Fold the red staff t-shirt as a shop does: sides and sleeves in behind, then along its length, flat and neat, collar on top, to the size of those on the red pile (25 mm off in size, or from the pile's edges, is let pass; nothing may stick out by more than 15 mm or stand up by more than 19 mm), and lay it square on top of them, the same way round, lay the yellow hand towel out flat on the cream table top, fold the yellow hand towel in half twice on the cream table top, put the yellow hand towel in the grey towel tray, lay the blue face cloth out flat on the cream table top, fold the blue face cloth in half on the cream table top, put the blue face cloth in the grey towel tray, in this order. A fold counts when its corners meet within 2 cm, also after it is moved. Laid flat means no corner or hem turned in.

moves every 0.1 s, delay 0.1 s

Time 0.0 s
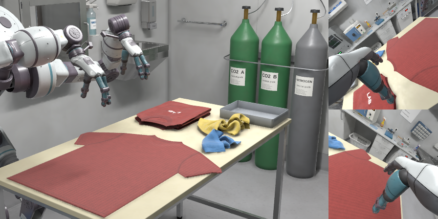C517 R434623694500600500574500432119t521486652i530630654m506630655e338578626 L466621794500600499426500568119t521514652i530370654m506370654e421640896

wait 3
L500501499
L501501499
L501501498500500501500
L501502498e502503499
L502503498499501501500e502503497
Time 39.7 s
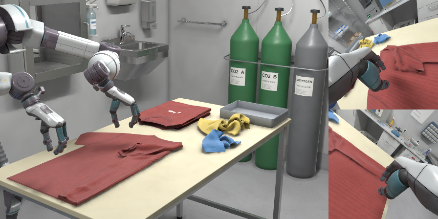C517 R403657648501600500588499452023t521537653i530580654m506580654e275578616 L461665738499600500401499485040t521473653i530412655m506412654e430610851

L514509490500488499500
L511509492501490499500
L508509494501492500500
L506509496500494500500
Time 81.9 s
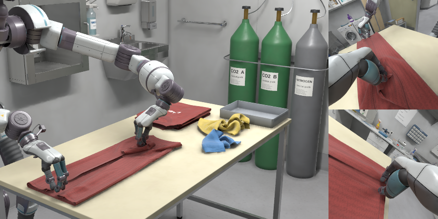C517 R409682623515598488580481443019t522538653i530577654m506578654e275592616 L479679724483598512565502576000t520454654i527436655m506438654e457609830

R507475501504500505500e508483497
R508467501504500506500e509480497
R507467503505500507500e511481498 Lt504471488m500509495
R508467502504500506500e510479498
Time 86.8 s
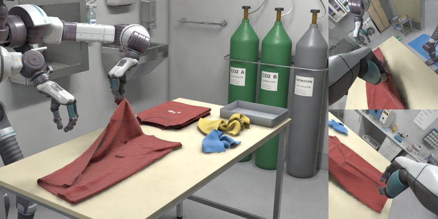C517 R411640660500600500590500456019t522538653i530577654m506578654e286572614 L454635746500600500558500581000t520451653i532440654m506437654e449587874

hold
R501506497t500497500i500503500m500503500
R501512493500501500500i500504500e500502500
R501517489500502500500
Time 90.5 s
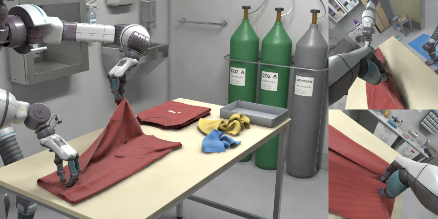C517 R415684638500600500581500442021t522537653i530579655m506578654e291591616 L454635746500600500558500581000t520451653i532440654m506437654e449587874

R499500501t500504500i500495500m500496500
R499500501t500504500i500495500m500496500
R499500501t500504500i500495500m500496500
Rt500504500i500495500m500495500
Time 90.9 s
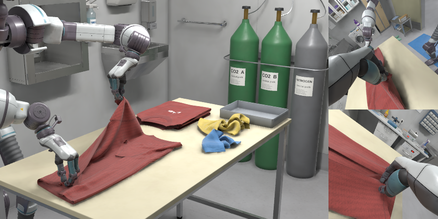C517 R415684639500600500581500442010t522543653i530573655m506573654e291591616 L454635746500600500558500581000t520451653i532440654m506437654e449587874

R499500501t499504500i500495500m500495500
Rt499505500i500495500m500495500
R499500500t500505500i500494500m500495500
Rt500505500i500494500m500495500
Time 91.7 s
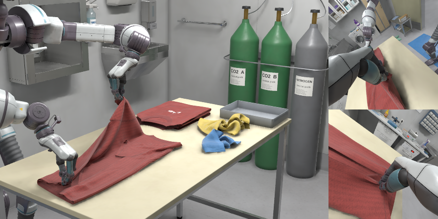C517 R414684639500600500581500442000t521551654i530563655m506562655e290591616 L454635746500600500558500581000t520451653i532440654m506437654e449587874

Rt504530487i498479491m501491495
Rm501492496
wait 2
R499498500
R497496500
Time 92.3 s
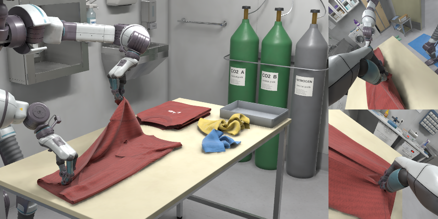C517 R414684639500600500581500442000t520554653i532562655m506560653e290591616 L454635746500600500558500581000t520451653i532440654m506437654e449587874

R496494499t504527488e497495499
R495493499e495493498
R495492499
R495492499
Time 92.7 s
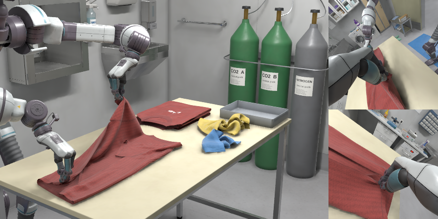C517 R412681639500600500581500442000t520554653i532562655m506560653e288589615 L454635746500600500558500581000t520451653i532440654m506437654e449587874

R496492499
R497495499
R499497499
Rt501498500i498502500m500504501
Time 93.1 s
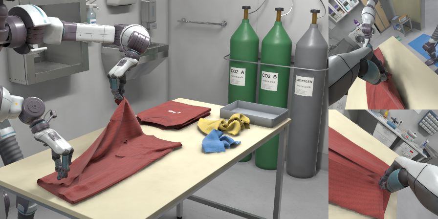C517 R411679638500600500581500442000t520554653i532562655m506560653e286588615 L454635746500600500558500581000t520451653i532440654m506437654e449587874

R500500500
hold
Rt501504499i499497498m500501500
hold
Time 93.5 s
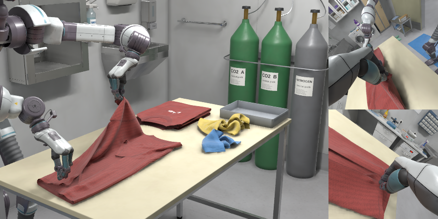C517 R411678638500600500581500442000t520551653i531565655m506564654e286587615 L454635746500600500558500581000t520451653i532440654m506437654e449587874

Rt501501499i500499499
Rt501501499
hold
Rt501502499
Rt501497500i500503500m500505500
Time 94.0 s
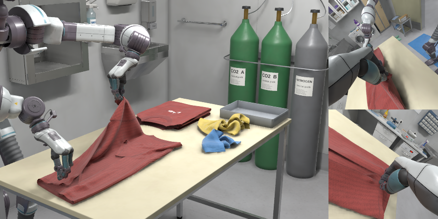C517 R411678638500600500581500442000t520552653i531565655m506564654e286587615 L454635746500600500558500581000t520451653i532440654m506437654e449587874

Rt501486501i500513502m499514501
R500501501t501478501i501515501m500519501
Rt500483500i500516500m500514500
R500500500m500509500
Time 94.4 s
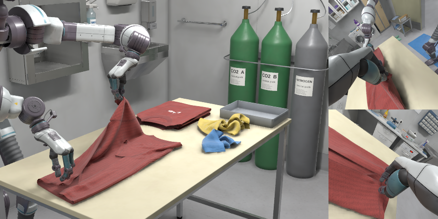C517 R411679638500600500581500442023t521535653i531578656m506580655e286588615 L454635746500600500558500581000t520451653i532440654m506437654e449587874

Rt500498500i499505499
hold
hold
R500500501
R500501502
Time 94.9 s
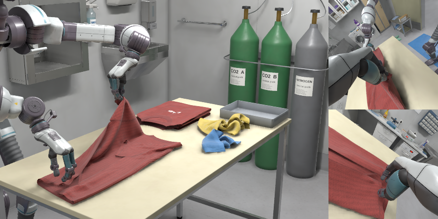C517 R411679638500600500581500442034t521531653i530585654m506585655e286588615 L454635746500600500558500581000t520451653i532440654m506437654e449587874

R500501503
R500501503
R501501502
R501502502
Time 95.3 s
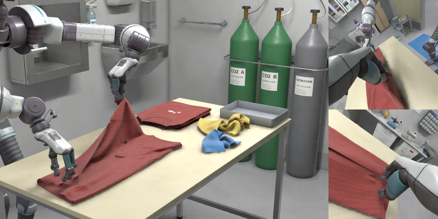C517 R411679639500600500581500442034t521531653i530585654m506585655e286588615 L454635746500600500558500581000t520451653i532440654m506437654e449587874

R500502502
R500503502
R500504501
R501505501
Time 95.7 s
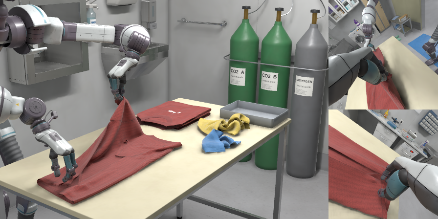C517 R411680640500600500581500442034t521531653i530585654m506585655e287589615 L454635746500600500558500581000t520451653i532440654m506437654e449587874

R501506501
R500507501
R500506500
R500505500500500499500
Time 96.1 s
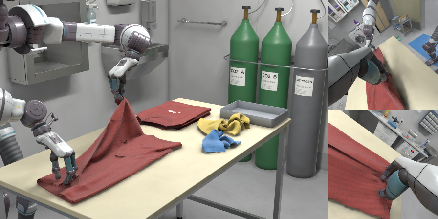C517 R411683641500600500581500442034t521531653i530585654m506585655e288590615 L454635746500600500558500581000t520451653i532440654m506437654e449587874

hold
hold
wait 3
R500501500
hold
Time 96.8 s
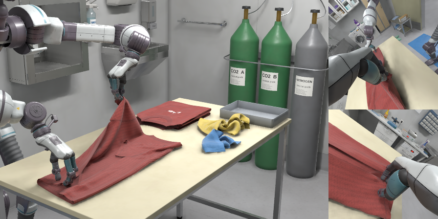C517 R411684641501600500581499442034t521531653i530585654m506585655e287591615 L454635746500600500558500581000t520451653i532440654m506437654e449587874

R500501500
R500501500
hold
R500501500
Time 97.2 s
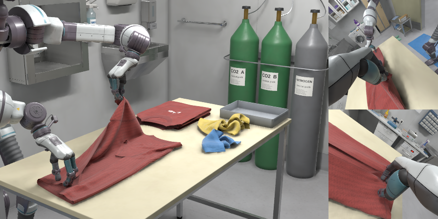C517 R411684641501600500581499442034t521531653i530585654m506585655e287591615 L454635746500600500558500581000t520451653i532440654m506437654e449587874

R500501500
R500501500
R500501500
hold
R500501500
hold
R500501500
hold
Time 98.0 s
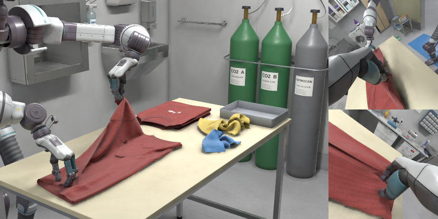C517 R411685641501600500581499442034t521531653i530585654m506585655e287592615 L454635746500600500558500581000t520451653i532440654m506437654e449587874

hold
Rt500503500i500499500m500498500
R499501501501500501500t500506500i500496500m500495500
R499501501502501502500m500495500
R499501501t500505500i500496500m500495500
R498501502500500501500t500504500i500496500m500495500
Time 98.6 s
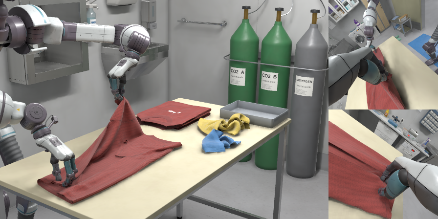C517 R411685641499600501581501441026t521535653i530582654m506581655e288591615 L454635746500600500558500581000t520451653i532440654m506437654e449587874

Rt500504500i500496500m500495500
R498501501t500505500i500496500m500495500
R497501501t500505500i500496500m500495500
R497501502t500505500i500496500m500495500
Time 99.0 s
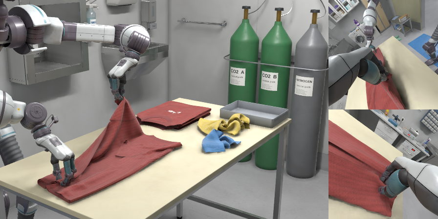C517 R410685642499600501581502441016t521540653i530577654m506576655e288591615 L454635746500600500558500581000t520451653i532440654m506437654e449587874

Rt500505500i500495500m500495500
R498501501t500505500i500495500m500495500
R497501501t500506500i500495500m500494500
R497501501t500507500i500494500m500494500
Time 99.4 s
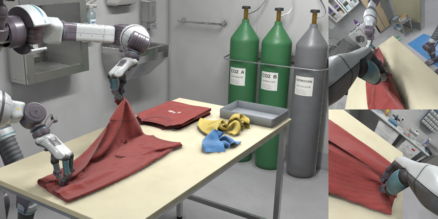C517 R409685642499600501581502441005t521545654i530572655m506570655e287591615 L454635746500600500558500581000t520451653i532440654m506437654e449587874

Rt500508499i500494499m500494499
Rt501503499i500492499m500498499
Rt501507498i499496499m500497498
Rt502517495i499491497m501494497
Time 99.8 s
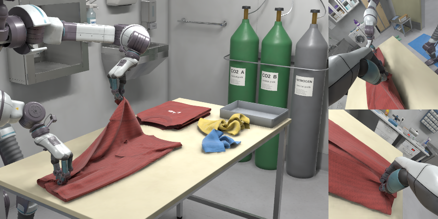C517 R409685643499600501581502441002t521546655i531570656m505567656e286591615 L454635746500600500558500581000t520451653i532440654m506437654e449587874

R500501500t503527491i499485494m501490496
Rt504534486i499480491m501488494
hold
Rt504533487
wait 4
R499499499
R498496498
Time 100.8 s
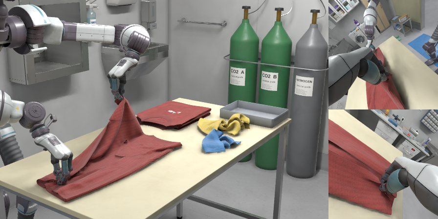C517 R409685643498600501581502441001t520547655i530568655m505568656e287591615 L454635746500600500558500581000t520451653i532440654m506437654e449587874

R497494497500500499500
R496492497
R496491497
R497491497499500499500
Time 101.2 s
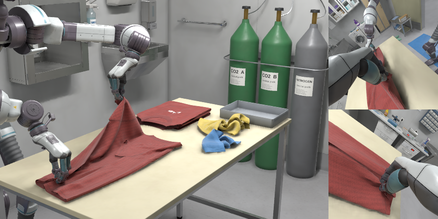C517 R407682642499600501581501441001t520547655i530568655m505568656e284590615 L454635746500600500558500581000t520451653i532440654m506437654e449587874

R498493497
R498495498
R499497499
hold
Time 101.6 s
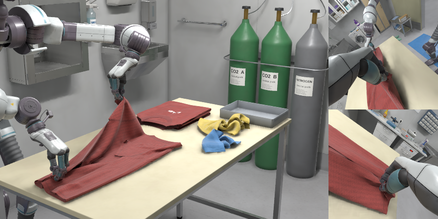C517 R406679640500600500581500441001t520547655i530568655m505568656e282589615 L454635746500600500558500581000t520451653i532440654m506437654e449587874

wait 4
R499501499
R498503497500499500500
R497504496
R497505495
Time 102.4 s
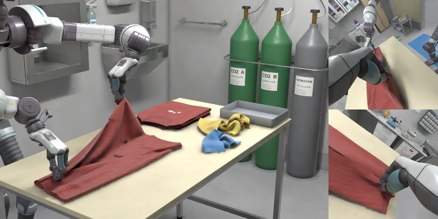C517 R406680640500600500581500442001t520547655i530568655m505568656e281589615 L454635746500600500558500581000t520451653i532440654m506437654e449587874

R497505495
R497505495
R497505495499500500500e499498500
R498504496
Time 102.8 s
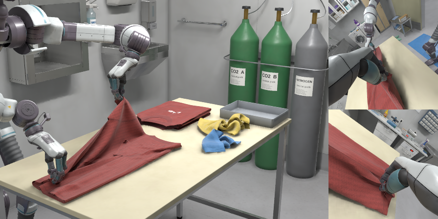C517 R405682638500600500582500442001t520547655i530568655m505568656e280590615 L454635746500600500558500581000t520451653i532440654m506437654e449587874

hold
R499501499
hold
hold
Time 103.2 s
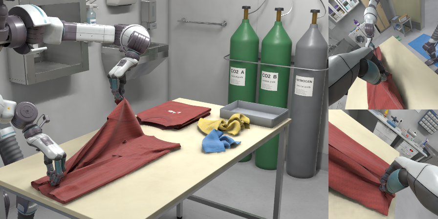C517 R404683637500600500582500442001t520547655i530568655m505568656e280589615 L454635746500600500558500581000t520451653i532440654m506437654e449587874

hold
Rt504529488i499484493m501489494
R501500499t503514494i500495497m501498497
Rt502496498i500507499m501508498
Rt501490499i501511500m500510499
R501499499t501488500i500511500m500510500
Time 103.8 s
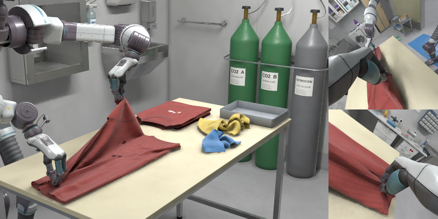C517 R404683637500600500582500442006t521546653i530572654m506573654e280589615 L454635746500600500558500581000t520451653i532440654m506437654e449587874

R501499499501501500500m500505500
R502499499t500497500i500502500
R502498499500500500500i500499500
R503493498t500501500
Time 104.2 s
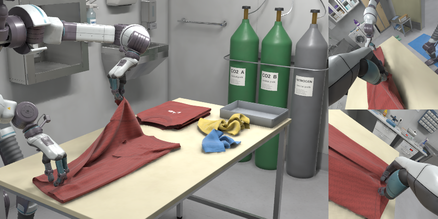C517 R405682636500600500581500441024t522536653i530580654m506580654e280589615 L454635746500600500558500581000t520451653i532440654m506437654e449587874

R503488497
R504482496
R505478494
R507480493
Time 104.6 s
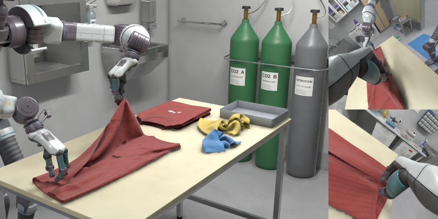C517 R407676635500600500581500442022t522537653i530579654m506580654e280587615 L454635746500600500558500581000t520451653i532440654m506437654e449587874

R509485491e504491499
R510493489e507493499
R512498485e508497500
R514502482e510500500
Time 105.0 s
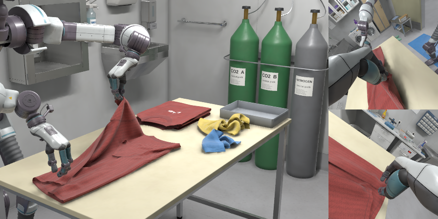C517 R410671630500600500581500442022t522537653i530579654m506580654e281584614 L454635746500600500558500581000t520451653i532440654m506437654e449587874

R517502479e512500500
R516503480e511500500
R515500480
R512501485
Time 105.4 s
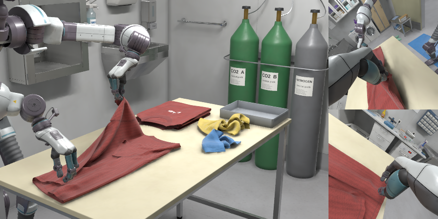C517 R417672621500600500581501442022t522537653i530579654m506580654e286584614 L454635746500600500558500581000t520451653i532440654m506437654e449587874

R507502490
R503500495
hold
hold
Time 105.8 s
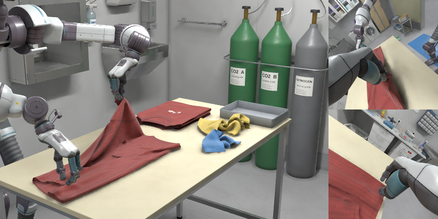C517 R420672618500600500581500442022t522537653i530579654m506580654e289584615 L454635746500600500558500581000t520451653i532440654m506437654e449587874

hold
hold
hold
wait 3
R499498503 L503500497501499500500
